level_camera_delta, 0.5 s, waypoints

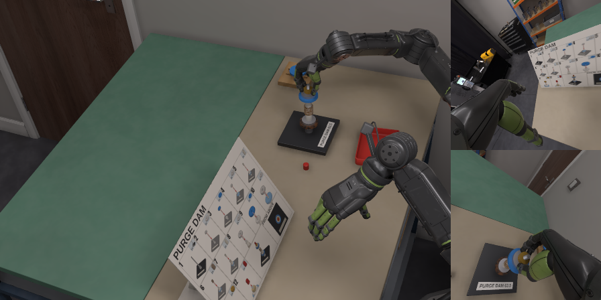R 123 1266 1510, 1 100 -1, -72 2 70, 21, tips 16 29 124, 24 67 126, 6 63 124, -10 40 59, -21 40 54. L 132 1094 861, 0 100 0, 98 0 21, 96, tips 15 12 123, 21 -106 124, 4 -106 125, -13 -107 122, -28 -104 102. Base. Camera 1459, -7 70 71, 99 10 0

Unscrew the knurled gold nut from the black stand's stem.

R499501500499372502485t501522492i498487496m499492497r500502497l500501499 L500500500 B500500500
